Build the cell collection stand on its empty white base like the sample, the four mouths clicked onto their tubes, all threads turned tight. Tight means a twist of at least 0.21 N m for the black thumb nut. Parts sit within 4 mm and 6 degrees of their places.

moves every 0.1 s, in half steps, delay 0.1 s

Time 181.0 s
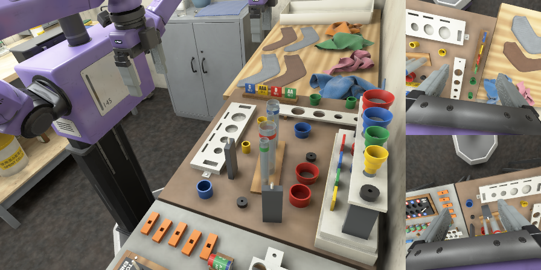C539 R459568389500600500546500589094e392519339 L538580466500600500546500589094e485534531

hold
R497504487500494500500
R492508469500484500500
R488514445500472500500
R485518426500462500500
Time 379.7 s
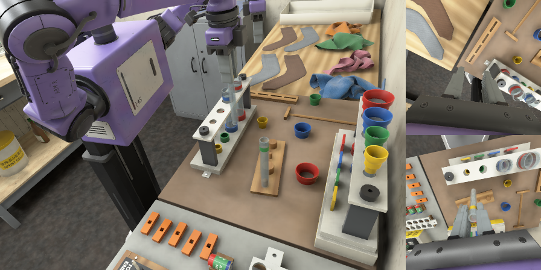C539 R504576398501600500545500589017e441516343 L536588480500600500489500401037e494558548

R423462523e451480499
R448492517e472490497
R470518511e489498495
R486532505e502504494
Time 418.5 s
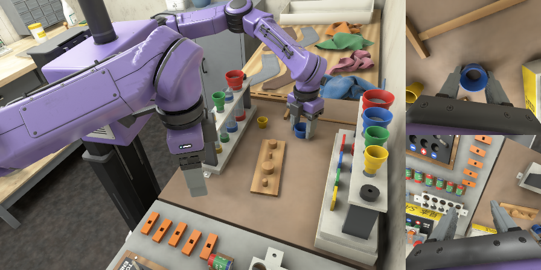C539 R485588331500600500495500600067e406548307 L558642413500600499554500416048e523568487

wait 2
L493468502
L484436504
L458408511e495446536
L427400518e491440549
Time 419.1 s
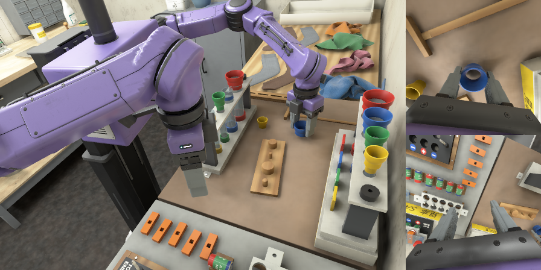C539 R485588331500600500495500600067e406548307 L558638413500600499554500416048e523565488

L403398524e486436558
L391400527e480432559
L386400530e476430552
L385402529e473432549
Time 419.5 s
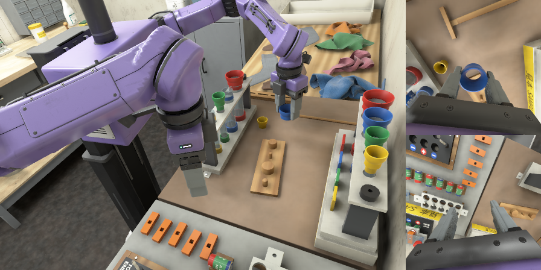C539 R485588331500600500495500600067e406548307 L545622416500600499554499416048e521555497

L385400529e469434546
L385402529e466436541
L385402527e464436536
L387406528e460438533
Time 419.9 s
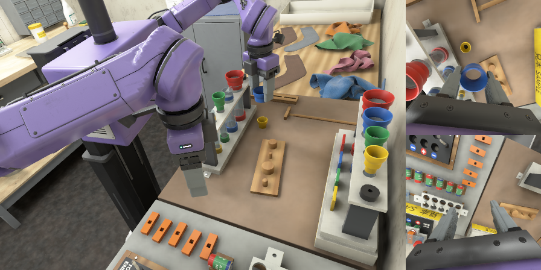C539 R485588331500600500495500600067e406548307 L526606421500600499554499416048e516544505

L396418524499500502500e462446527
L409438521e467458522
L436472516e482476514
L458506511e494494507
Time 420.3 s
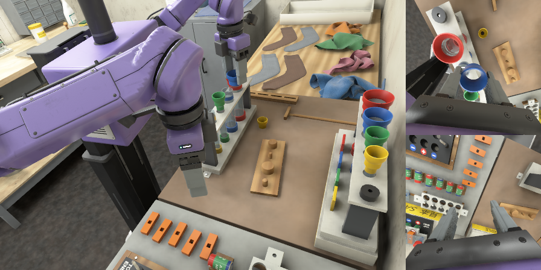C539 R485588331500600500495500600067e406548307 L509592425500600499554499416048e510535510

L478528506e504506501
L491536502e508514500
L498526501
hold
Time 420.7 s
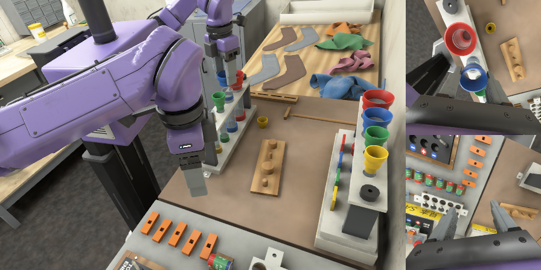C539 R485588331500600500495500600067e406548307 L504594426499600499554499416048e510535511

hold
L500500500
hold
hold
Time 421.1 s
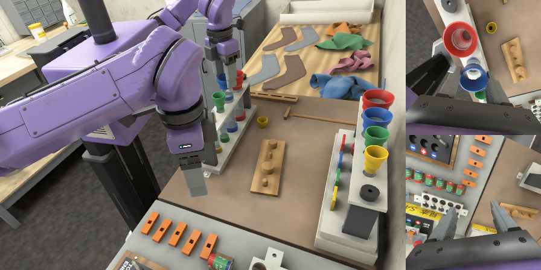C539 R485588331500600500495500600067e406548307 L504596426499600499554499416048e510536511

L500502500502500501500
L502504501504500499500
L502508501
L502510501
L500512500
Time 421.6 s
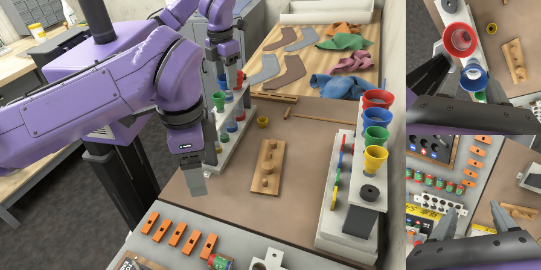C539 R485588331500600500495500600067e406548307 L504596426500600500554500416048e510536510

L500512500501500498500
L499512502
L500512500
L500514500
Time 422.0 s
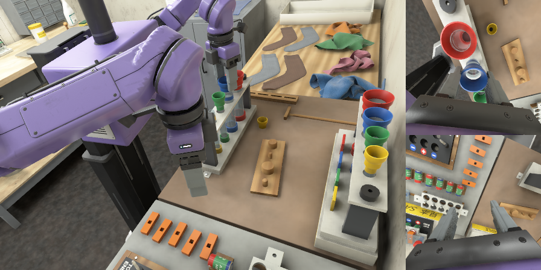C539 R485588331500600500495500600067e406548307 L504598426500600501554500416048e511536509

L500514500
L500514500
L500512500
L500512500
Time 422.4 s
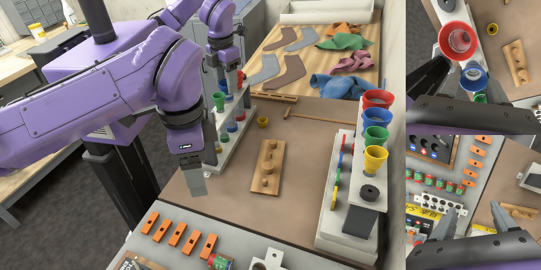C539 R485588331500600500495500600067e406548307 L504601426500600501554500416048e511537509

L498512499
L498514501
L499514502
L501516502
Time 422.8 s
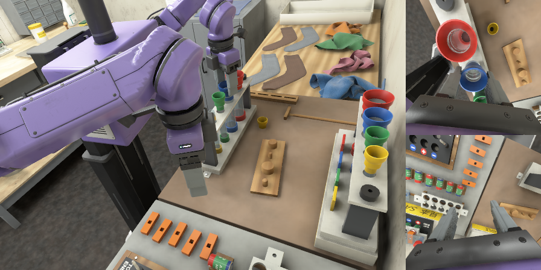C539 R485588331500600500495500600067e406548307 L504602426500600501554500416048e512537509

L502520501
L502522501
L500524500
L500526500
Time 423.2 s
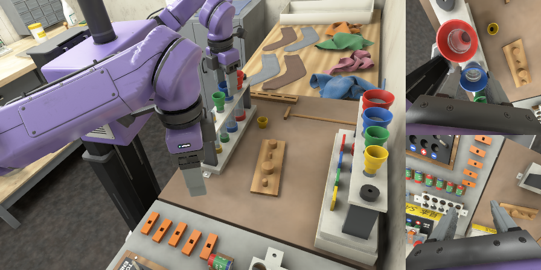C539 R484588331500600500495500600067e406548307 L504602426501600500554500416048e512537509

L500528500
L502530501
L504502499500500500500
R504502499 L502502501
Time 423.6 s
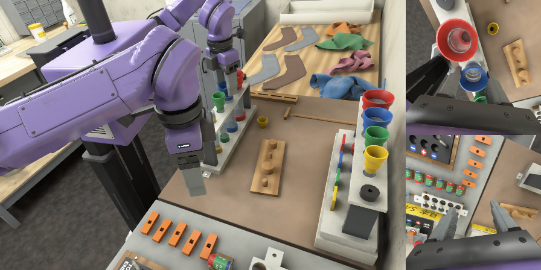C539 R484588331500600500495500600067e406548307 L504602426501600500554500416048e512537509

hold
hold
L500502500500500500500
hold
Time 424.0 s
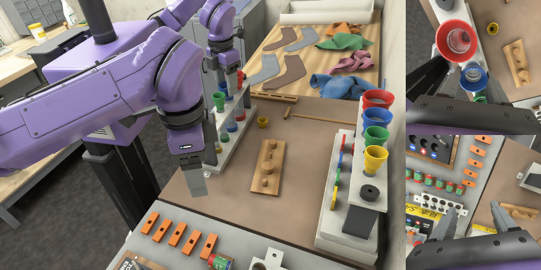C539 R485588331500600500495500600067e406548307 L504602426501600500554500416048e511537509

L502502501500500500511
L502502501502500501500
L500500500
L499480502
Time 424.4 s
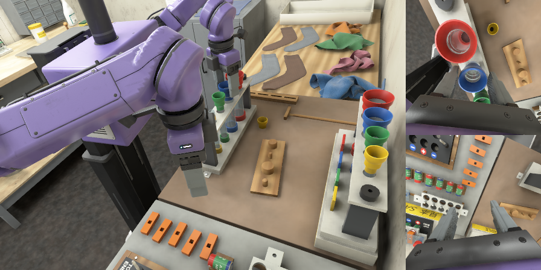C539 R485588331500600500495500600067e406548307 L504603426501600501554500416059e511537509

L499452502
L508434502500494500500
L520434503500488500500
L540454505499476502500e489488510
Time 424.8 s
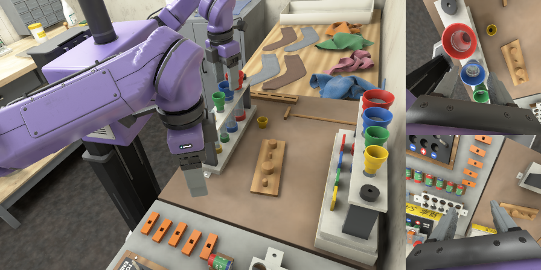C539 R485588331500600500495500600067e406548307 L504596427501600501555501417059e510534509

L562478508499466502493e497500512
L577498512499456502500e503508511
L586508513500452500500e504508507
L583516514500452500500e505510505
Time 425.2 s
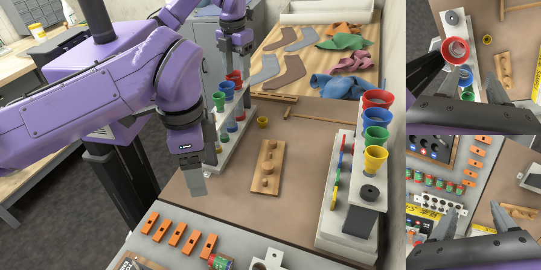C539 R485588331500600500495500600067e406548307 L514592428499600501570501429052e508533511

L574526511500456500500e508514502
L560552510500466500500
L544588506499476498500
L532620504499484498500
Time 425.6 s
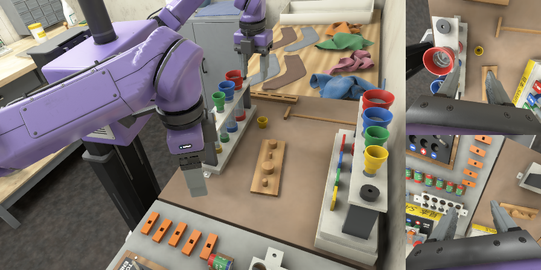C539 R485588331500600500495500600067e406548307 L526597430499600501585501447052e509535511

L522638504501486498500e532558496
L515636504500490500500
L508628502
L504608501
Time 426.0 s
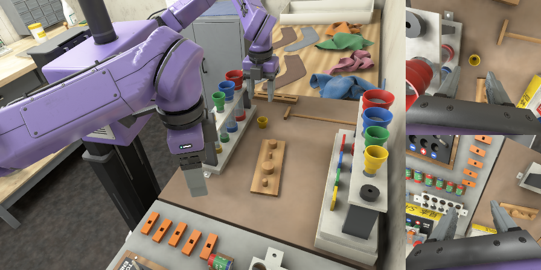C539 R485588331500600500495500600067e406548307 L530618430499600501589501454052e514543510

L500584500
L500554500
hold
hold
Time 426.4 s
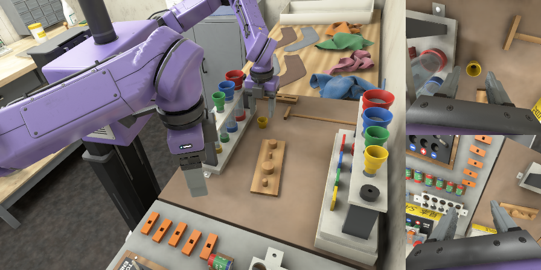C539 R485588331500600500495500600067e406548307 L530632430499600500589501454052e517549508

hold
hold
L500524500499498498500e506518502
L499546498
L498558499
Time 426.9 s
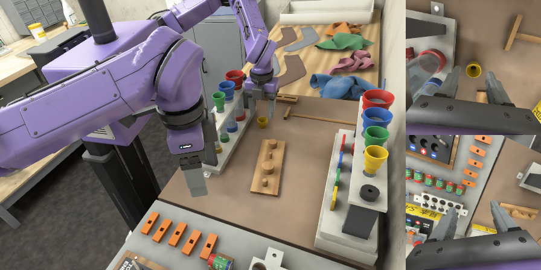C539 R485588331500600500495500600067e406548307 L530633430499600500589501454052e518550508

L500552500
L500534500
hold
hold
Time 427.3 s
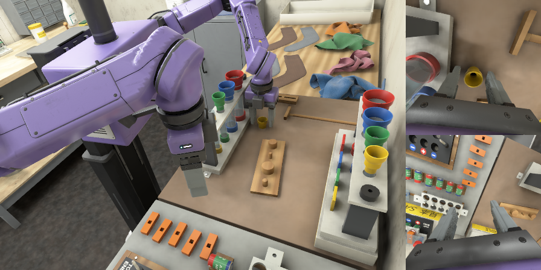C539 R485589331500600500495500600067e406548307 L530641430500600500589500455052e519555507

L500500500500500500466
hold
hold
hold
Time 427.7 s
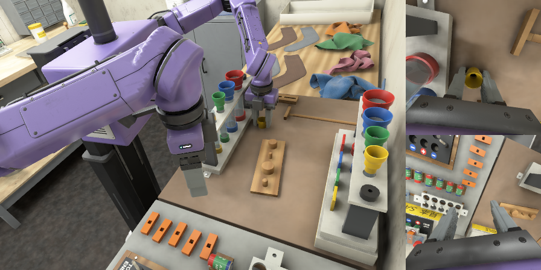C539 R485588331500600500495500600067e406548307 L530642430500600500589500455032e519555507

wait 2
L500466500
L500432500
L497392497e481452518
L493372496e477446517
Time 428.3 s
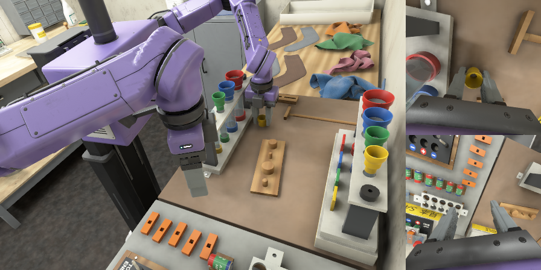C539 R485589331500600500495500600067e406548307 L530638430500600500589500455032e519553508

L486360492e474442514
L479356486
L470358480
L464360474
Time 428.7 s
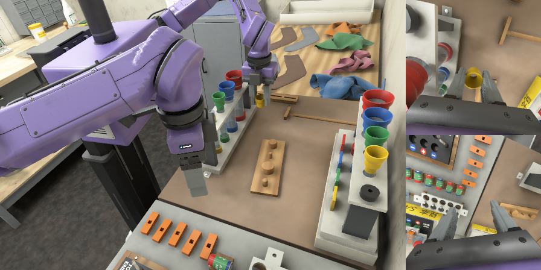C539 R485589331500600500495500600067e406548307 L529616429500600499589499455032e514543510

L452368464e467434475
L440380455e468438465
L420412441e472446451
L403442429e475450437
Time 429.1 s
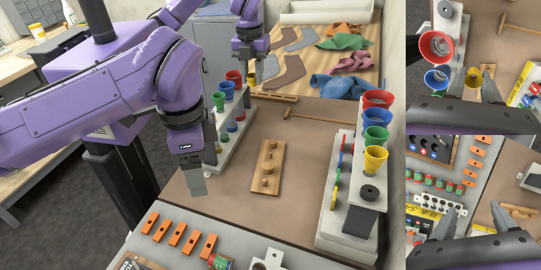C539 R485588331500600500495500600067e406548307 L521595424500600500589500455032e509532506

L389472421e477458425
L386488416e477464417
L391502421e478472420
L403512430
